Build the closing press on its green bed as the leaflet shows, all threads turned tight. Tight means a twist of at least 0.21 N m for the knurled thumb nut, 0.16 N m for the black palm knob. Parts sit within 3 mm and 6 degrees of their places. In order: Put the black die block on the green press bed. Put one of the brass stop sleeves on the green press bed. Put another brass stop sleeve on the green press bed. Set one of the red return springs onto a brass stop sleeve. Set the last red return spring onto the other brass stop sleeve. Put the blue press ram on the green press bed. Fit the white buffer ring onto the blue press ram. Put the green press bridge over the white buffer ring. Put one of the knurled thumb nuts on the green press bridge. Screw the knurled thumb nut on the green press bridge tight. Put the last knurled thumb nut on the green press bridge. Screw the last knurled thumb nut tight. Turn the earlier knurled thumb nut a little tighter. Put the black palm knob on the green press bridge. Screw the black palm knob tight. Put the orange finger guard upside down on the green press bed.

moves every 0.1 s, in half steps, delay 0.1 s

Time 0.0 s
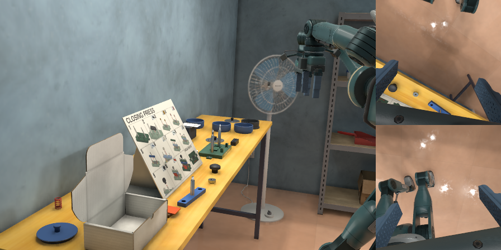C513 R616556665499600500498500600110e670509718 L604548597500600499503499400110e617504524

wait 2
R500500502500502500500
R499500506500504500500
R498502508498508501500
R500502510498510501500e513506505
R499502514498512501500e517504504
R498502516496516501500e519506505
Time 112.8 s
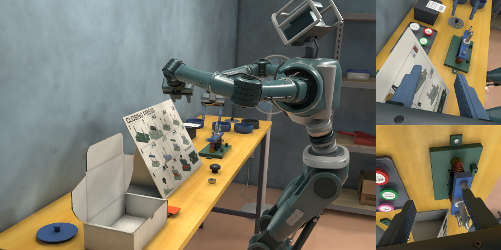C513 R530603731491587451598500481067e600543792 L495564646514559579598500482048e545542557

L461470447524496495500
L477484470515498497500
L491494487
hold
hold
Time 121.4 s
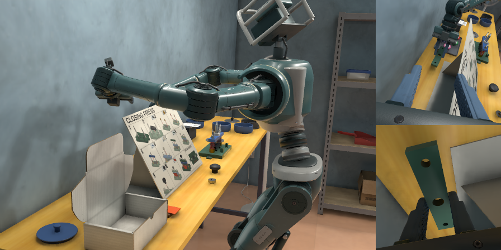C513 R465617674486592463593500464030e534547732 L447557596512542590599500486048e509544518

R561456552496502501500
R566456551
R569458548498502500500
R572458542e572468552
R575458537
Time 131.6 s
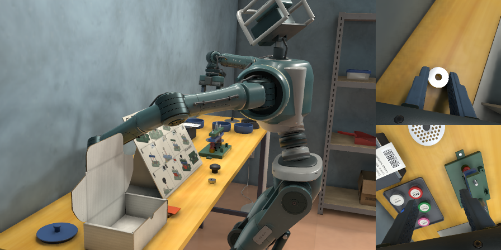C513 R528583740493599487587500451060e604538763 L433631604505573568600500494027e490553542

L506436483498512501500e503458486
L508426475498520500500
L508422469499524498500
L504422468500524498500
L501422471502522499500
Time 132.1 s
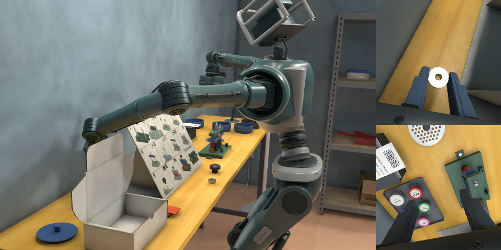C513 R528583740493599487587500451060e604538763 L434614599512574566598500482027e492543539

L500420475506520499500
L499420477507516498500
L500422484507510498500
L502420492509506496500e504474499
L508420500509500496500e511466490
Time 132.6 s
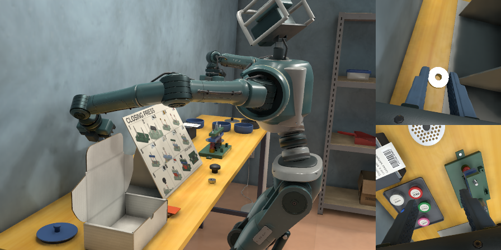C513 R528583740493599487587500451060e604538763 L434592592524570567594500466027e492537538

L515420508507494498500e520468476
L523420516504488499500e530470462
L529418526504482499500e538470456
L537416534504476499500e545472449
L544416538502472499500e549474450
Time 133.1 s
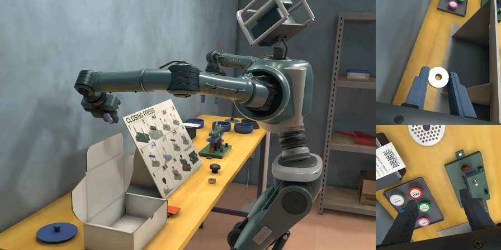C513 R528583740493599487587500451060e604538763 L438572596519567572597500474027e498530531

L542424537500474500500
L534444529500480500500
L520470517500488498500
L506488508
hold
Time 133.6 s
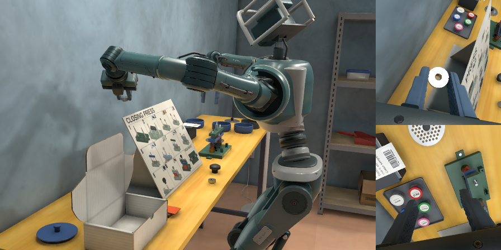C513 R528583740493599487587500451060e604538763 L447556604505566575600500493027e508525523

L500500500500500500500
hold
hold
B499499500
B497495500
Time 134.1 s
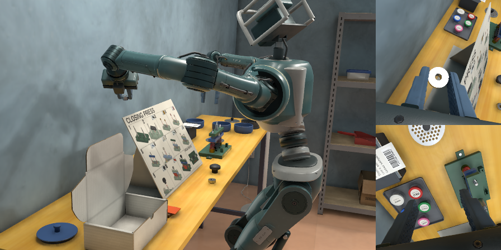C513 R528583740493599487587500451060e604538763 L448556604505566575600500494027e508525523

B493490500
B489484500
R502500500 B485479500
B481475500
B479472499
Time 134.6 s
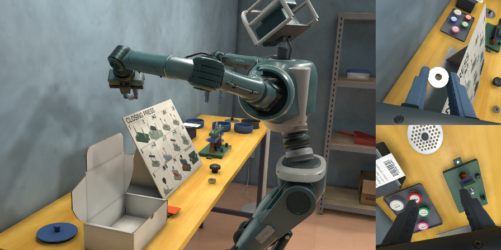C513 R534583744493599487587500451060e610538767 L453556608505566575600500494027e514525527

B476468499
B475465500
B473463500
B473462500
B472462499
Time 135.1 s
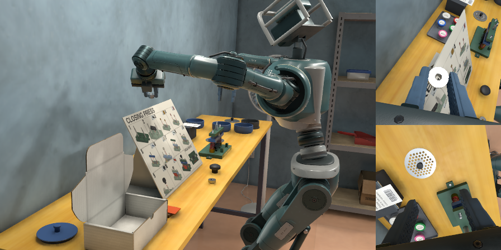C513 R551583756493599487587500451060e627538779 L471556620505566575600500494027e531525539

B473462499
B474464499
B475465500
B476468500
B479471500
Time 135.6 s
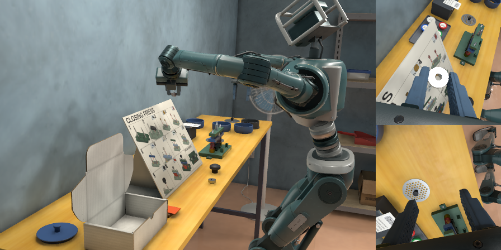C513 R571583770493599487587500450060e647538793 L490556634505566575600500493027e550525553

B482476500
L498502500 B486480500
B489485500
B493490500
hold
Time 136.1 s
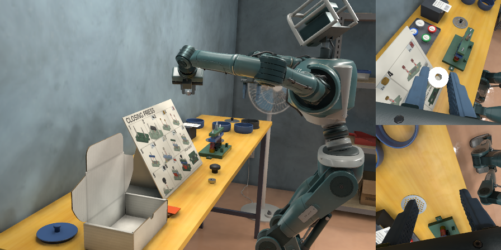C513 R584583779493599487587500450060e660538801 L503556643505566575600500493027e563525561

hold
hold
hold
hold
hold
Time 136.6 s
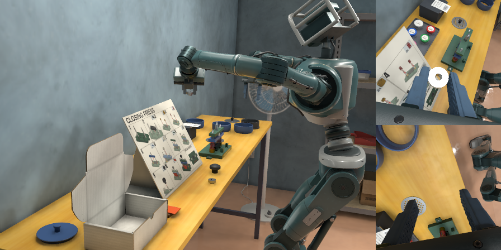C513 R584583779493599487587500450060e661538802 L504556644505566575600500493027e564525562

hold
L512512511500490500500
L525526523498478500500
L544542539498462500500e531526464
L555548553498454500500e528530468
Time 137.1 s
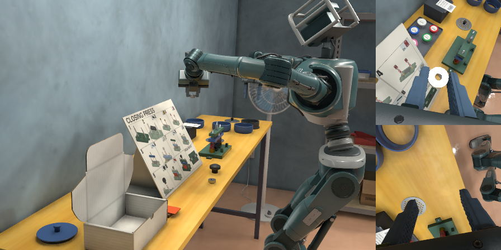C513 R584583779493599487587500450060e661538802 L507560647497567574600500504027e566526560

L558550557498454500500e520520478
L556544559498458500500
L553542560498462500500
L549538559498466500500e473480528
L549538559499468498500e457490543
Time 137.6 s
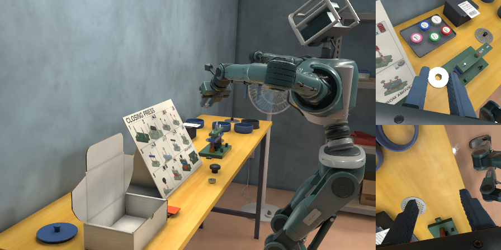C513 R585583779493599487587500450060e661538802 L522572663470569566591501541027e569528557

L548540565499466498500e436504561
L553540579499464498500e417498595
L556538592499464498500
L556536600499468498500
L553536603499472498500e431496681
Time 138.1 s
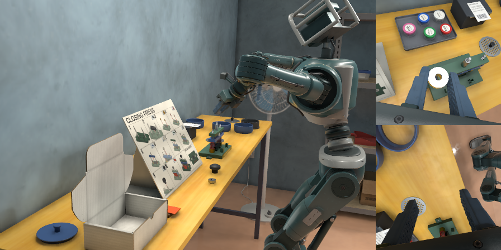C513 R585583779493599487587500450060e661538802 L536583685451571551573501568027e546525587

L551536605499476498500e454502682
L547538602499480498500e476512673
L542540599499486498500e492522650
L534542582499492498500e502530618
L520540552e505526571
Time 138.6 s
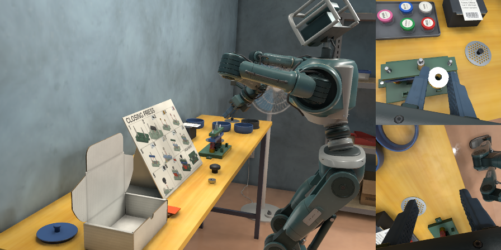C513 R585583779493599487587500450060e661538802 L546592709445572542562501579027e540528622

L508530525
L502516507
hold
L500500500500500500500
hold
L493500504
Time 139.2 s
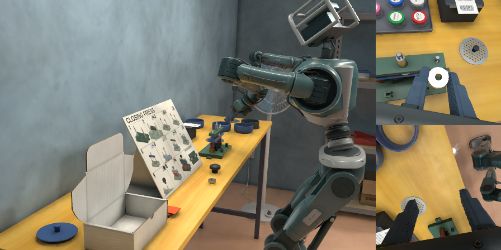C513 R585583779493599487587500450060e661538802 L548597714445573541561501579027e540532632

L480500514
L466502523
L458506529500500498500
L463514524
L480524514
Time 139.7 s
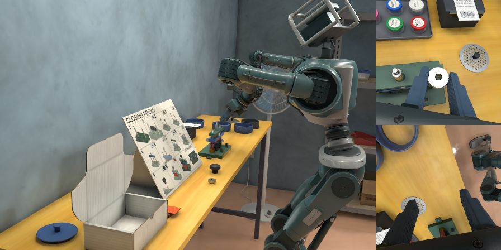C513 R585583779493599487587500450060e661538802 L542598718445573541561501579027e540533633

L495530503e500514508
L500528500
L500524498
hold
hold
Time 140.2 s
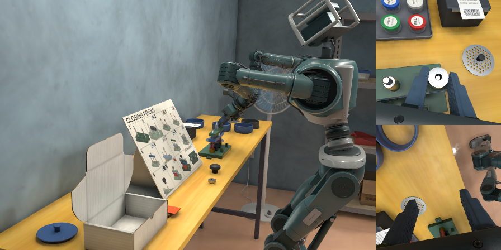C513 R585583779493599487587500450060e661538802 L539604720445573541561501579027e540537634

L498506500489482485510
L498506500480462471508
L500502500482440463500
L501502496485422461500
L501502496491414461500e518518552
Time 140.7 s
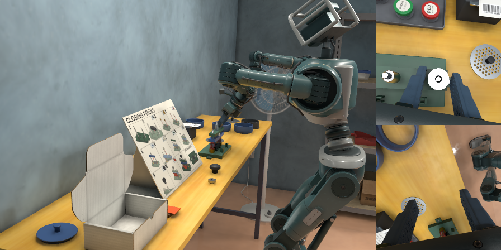C513 R585583779493599487587500450060e661538802 L539605720451585521540500592034e541537641

L500502498496412458500
L502502499504412458500
L505504497510412459500
L502504499517412463500
L502504500520412468500
